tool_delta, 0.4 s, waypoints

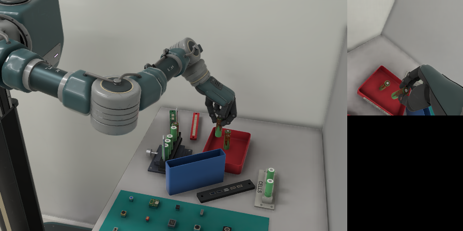R 132 639 987, 1 100 0, 97 -1 -25, 9, tips 15 34 124, 23 59 125, 6 59 126, -10 43 56, -22 42 51. Base. Camera 1568, 0 54 84, 100 0 0

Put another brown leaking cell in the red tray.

R509521556499500500491t502525490i498489495m499487493r500500500l501499500 B500500500
